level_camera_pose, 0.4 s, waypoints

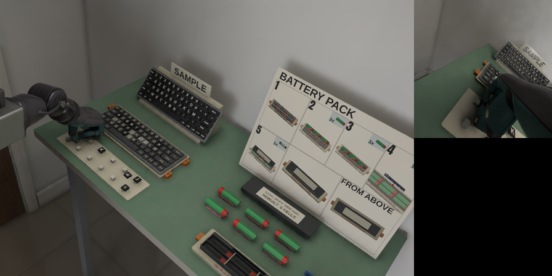R -242 824 863, -1 100 -1, 62 1 79, 0, tips 18 34 103, 19 59 103, 7 36 85, -9 31 77, -18 32 69. Base. Camera 811, 8 67 74, 99 -12 0
R440706466499600499562501579000t500500500i500500500m500500500r500500500l500500500 B500500500

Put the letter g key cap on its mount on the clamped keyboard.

R440701466t500503499i500498499m500497493r500498494l502499495
